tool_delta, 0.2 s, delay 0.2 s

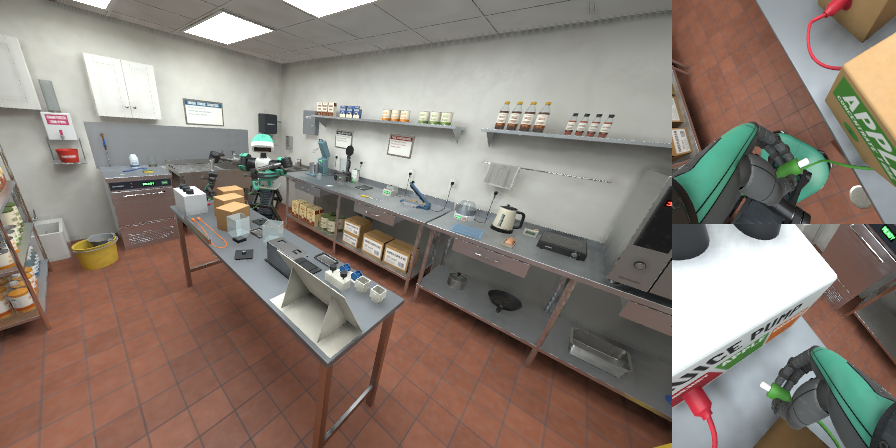R -1079 742 2146, 33 90 -27, -84 41 34, 15, tips 14 30 124, 23 60 125, 5 60 126, -10 43 56, -22 42 51. L -774 721 2352, -49 81 33, -64 -59 49, 16, tips 15 -29 124, 24 -59 125, 6 -61 126, -11 -43 56, -22 -42 51. Base. Camera 1679, 4 38 92, 100 -9 0

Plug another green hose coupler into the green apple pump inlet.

R503502502499503503485t502528489i499488496m501486493r500500500l500500500 L501499500500500500485t503472489i498513496m499513494r500500500l500500500 B500500500
